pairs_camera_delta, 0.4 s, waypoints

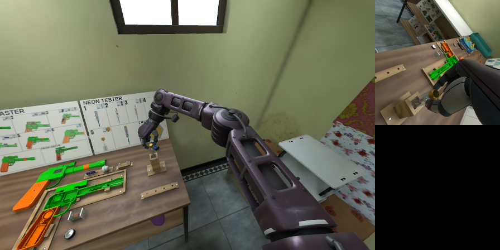R -154 84 526, 0 80 61, -78 38 -50, 10, tips 13 23 104, 13 56 106, 5 37 62, -8 34 55, -18 33 50. Base. Camera 558, 0 -80 -61

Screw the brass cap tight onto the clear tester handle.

position x=+0 y=-1 z=+1 rotation rx=+0.2 ry=+3.2 rz=+1.5 grip=-7 thumb thumb_x=+0 thumb_y=+4 thumb_z=+0 index index_x=+1 index_y=-7 index_z=-1 middle middle_x=+0 middle_y=+0 middle_z=+0 ring ring_x=+0 ring_y=+0 ring_z=+0 little little_x=+0 little_y=+0 little_z=-1 | base forward=+0 left=+0 turn_left=+0.0
